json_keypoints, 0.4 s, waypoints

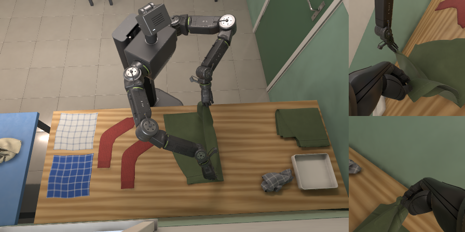R 690 -379 937, 28 19 -94, 71 -70 7, 0, tips 16 42 101, 19 52 106, 4 43 103, -10 42 102, -23 43 92. L 453 -57 1028, 22 14 -97, -48 88 2, 0, tips 14 -40 102, 18 -51 106, 3 -49 106, -11 -43 102, -23 -44 92. Base. Camera 595 -645 2217, -20 32 -92, 85 53 0
{"right": {"points": [656.4, -401.2, 1050.2, 683.0, -371.7, 936.6, 697.1, -385.7, 938.0], "thumb": [16.4, 42.4, 100.9], "index": [18.6, 52.4, 106.4], "middle": [4.4, 43.1, 103.1], "ring": [-10.3, 41.9, 102.2], "little": [-22.9, 43.1, 91.8]}, "left": {"points": [426.8, -74.4, 1144.2, 448.0, -48.4, 1028.5, 457.6, -65.9, 1028.1], "thumb": [14.1, -39.9, 101.7], "index": [18.0, -50.8, 105.8], "middle": [2.9, -49.4, 105.6], "ring": [-10.5, -42.8, 102.2], "little": [-23.4, -43.9, 91.7]}, "base": [0.0, 0.0, 0.000]}

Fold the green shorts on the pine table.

{"right": {"points": [620.6, -424.6, 1040.3, 650.9, -391.8, 928.5, 665.1, -405.8, 930.0], "thumb": [18.4, 70.6, 80.5], "index": [16.6, 25.5, 93.7], "middle": [4.4, 36.4, 99.1], "little": [-22.8, 43.0, 91.8]}, "left": {"points": [377.3, -107.0, 1115.7, 398.7, -80.3, 1000.2, 406.4, -98.8, 999.1], "thumb": [19.0, -70.2, 80.3], "index": [16.3, -25.5, 93.5], "middle": [4.1, -36.0, 98.8], "ring": [-10.5, -42.7, 102.2], "little": [-23.3, -43.9, 91.7]}, "base": [-0.2, 0.0, 0.000]}
